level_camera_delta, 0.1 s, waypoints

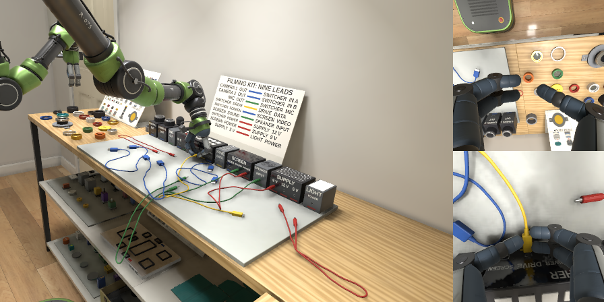R -82 417 1122, -7 100 2, -71 -6 70, 9, tips 0 -15 128, 12 10 131, -12 11 131. L -592 218 1284, 0 100 0, -55 0 83, 20, tips 0 19 130, 12 -18 131, -12 -18 131. Base. Camera 447, 2 33 95, 100 -7 0

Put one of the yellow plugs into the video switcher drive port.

R501499502502500502491t500503499i500497498m500497498 L500500500500500500501t500500499i500500500m500500500 B500500500
